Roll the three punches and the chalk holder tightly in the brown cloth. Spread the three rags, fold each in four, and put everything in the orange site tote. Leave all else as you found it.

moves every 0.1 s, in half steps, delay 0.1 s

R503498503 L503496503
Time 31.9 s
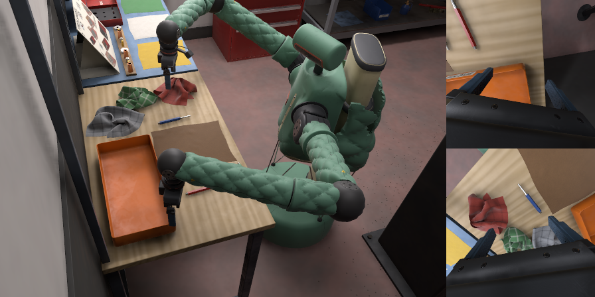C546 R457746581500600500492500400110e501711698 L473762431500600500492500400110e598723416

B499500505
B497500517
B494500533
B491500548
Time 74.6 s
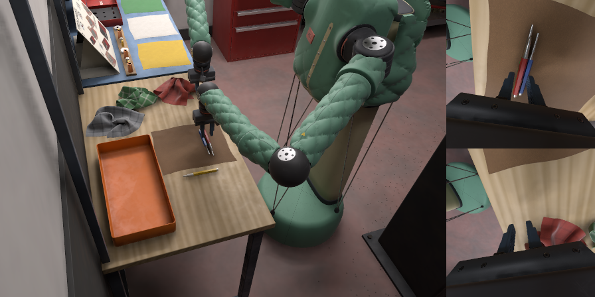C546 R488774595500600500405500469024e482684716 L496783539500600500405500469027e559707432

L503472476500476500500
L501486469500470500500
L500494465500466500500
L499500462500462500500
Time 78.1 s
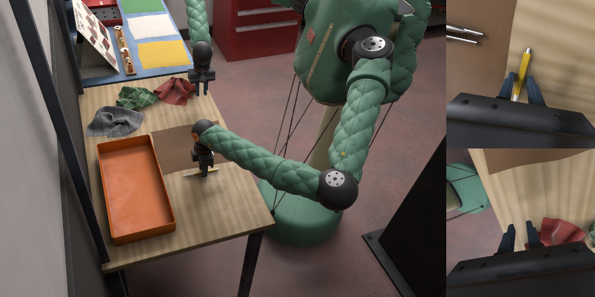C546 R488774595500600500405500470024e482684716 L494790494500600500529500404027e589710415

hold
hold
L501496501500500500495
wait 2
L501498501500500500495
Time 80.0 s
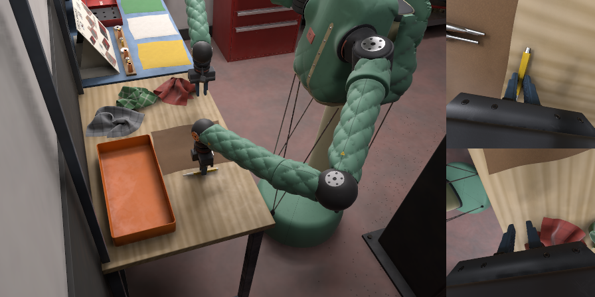C546 R488774595500600500405500470024e482684716 L493789495500600500529500404013e589710416

L503442511500506500500
L503448521500514500500
L503466527499524499500e474488509
L502484531499532499500e468492512
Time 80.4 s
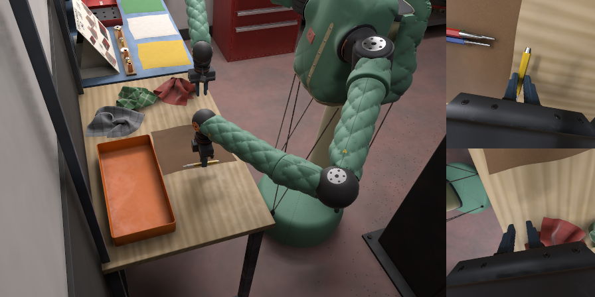C546 R488774595500600500405500470024e482684716 L494780497500600500522500402013e589706415

L502490534500536500500
L500496535500538500500
L502496534500538500500
L503496535500538500500
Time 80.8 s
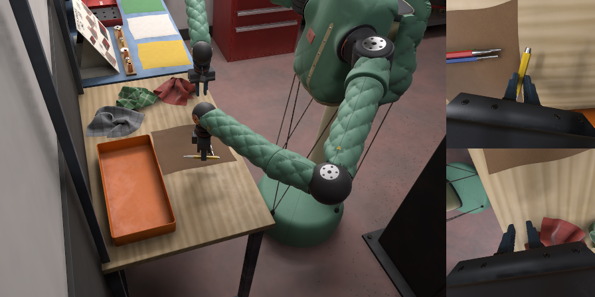C546 R488774595500600500405500470024e482684716 L494779504500600499496499400013e584705417

L503496535500538500500
L502496534500538500500
L502496534500538500500e466496517
L502496537500536500500
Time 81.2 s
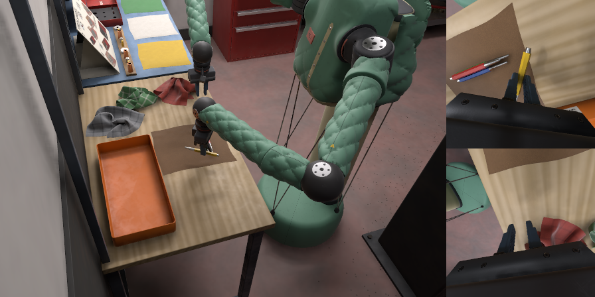C546 R488774595500600500405500469024e482684716 L494779511500600500468500405013e579705419

L502494534500536500500
L502496534500536500500
L502496534500538500500
L502498534500538500500
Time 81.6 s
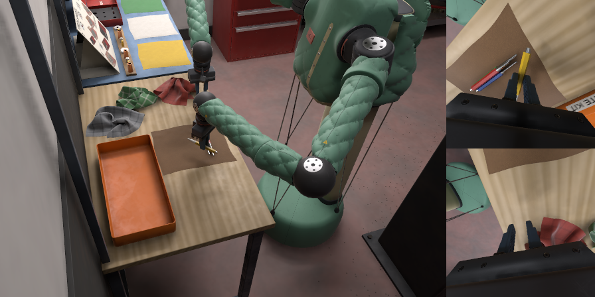C546 R488774595500600500405500470024e482684716 L494778518500600499444499417013e574704422

L502496534500538500500
L503496535500538500500
L502496534500538500500
L502496534501538501500e471500520
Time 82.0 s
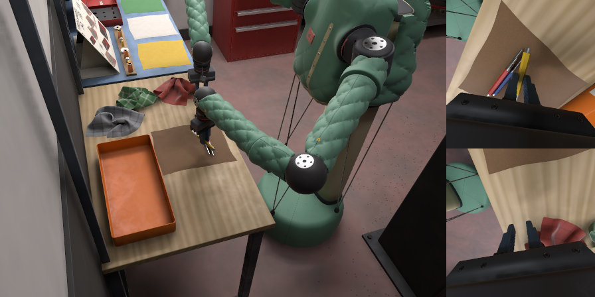C546 R488774595500600500405500469024e482684716 L494778525500600499424500435013e569704425

L502496534501536501500e471498520
L503498532500536500500e471500520
L503504530500534500500e470502521
L501516525500528500500
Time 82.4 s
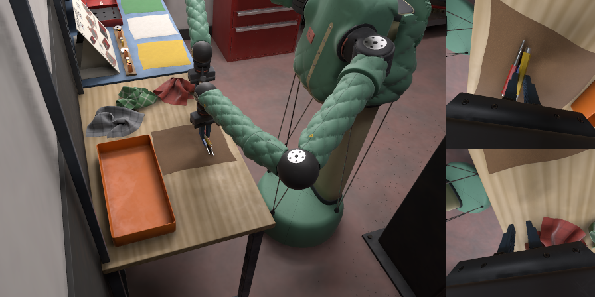C546 R488774595500600500405500470024e482683716 L494778532500600500409500458013e564704428

L501528520500518500500
L502530513500510500500
L502522504
hold
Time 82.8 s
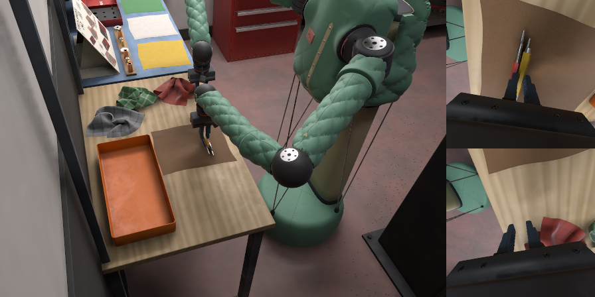C546 R488774595500600500405500469024e482684716 L494784536500600499405500469013e560706431

L503500500
hold
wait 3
L504498498
hold
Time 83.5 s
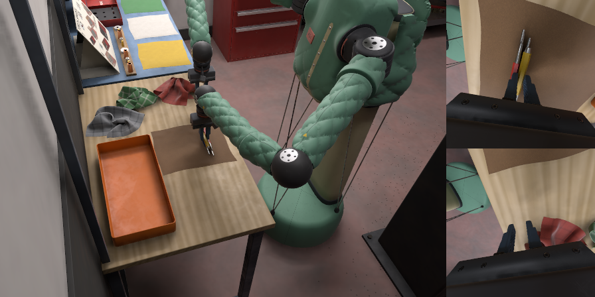C546 R488774595500600500405500470024e482684716 L494785536500600500405500469013e560707431

hold
hold
L501498499500500500511
hold
hold
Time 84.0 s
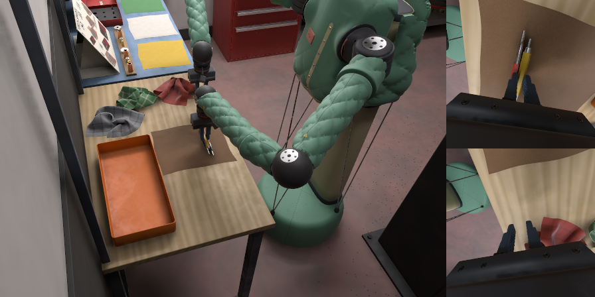C546 R488774595500600500405500469024e482684716 L494785536500600500405500469019e560707431

hold
hold
hold
R505498497 L503492500
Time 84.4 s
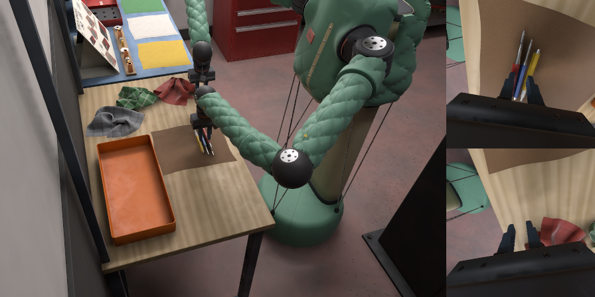C546 R488774595500600500405500470024e482684716 L494785536500600500405500469024e560707431

R511502491 L503484500
R519508479 L507472498
R525512469 L512466492
R532512459 L525472485
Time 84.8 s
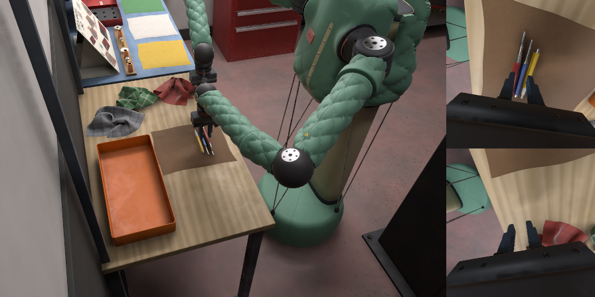C546 R490776592500600500405500469024e481685714 L494782535500600500405500469024e561706431

R536512451 L538482478
R535512449e474514436 L549494472
R533512449 L555500469
R531512447 L558504469
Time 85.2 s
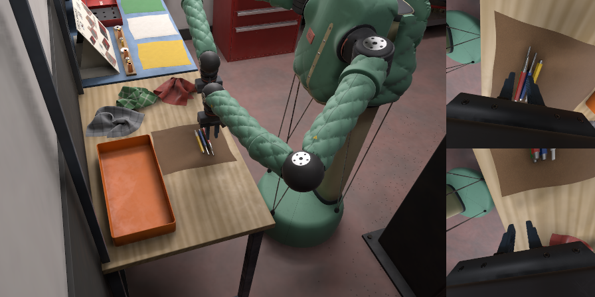C546 R497779583500600500405500469024e476687703 L502779531500600500405500469024e567704426

R531512447 L556506470e547498472
R531512447 L556506470e548498473
R530512449 L555508472e548498473
R529516453 L548514476500502500500
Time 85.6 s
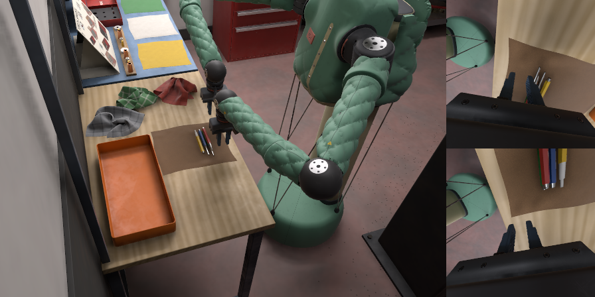C546 R503782571500600500405500470024e472691689 L514781524500600500405500469024e578703420

R526520462 L537522482
R518528474 L523532489
R511532485 L514538496
R504524496 L504530501
